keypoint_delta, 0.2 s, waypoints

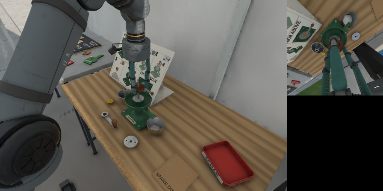R -28 389 548, 0 100 1, 63 1 -78, 56. Base. Camera 573, -1 63 78, 100 1 0

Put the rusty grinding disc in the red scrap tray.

R500461501506501491494500506 B500500500
